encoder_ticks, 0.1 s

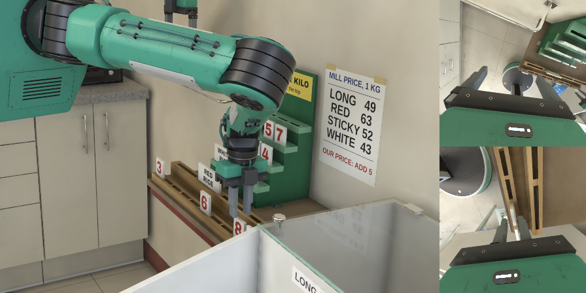R joints 80 72 -115 122 -113 63 -24, 406 -368 95, 0 0 -100, 98 -18 0, 24. L joints 93 38 -80 90 -88 102 -127, 635 201 400, 0 0 -100, 0 -100 0, 110. Torso joints 752. Base. Camera -445 -1345 675, 60 74 -31, 78 -62 2
2955,2873,743,3436,763,2770,1774,24,3103,2476,1143,3076,1049,3210,605,110,752,0,0,2048

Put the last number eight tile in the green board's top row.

2955,2871,744,3435,764,2770,1775,24,3104,2476,1143,3076,1049,3210,605,110,752,0,0,2048
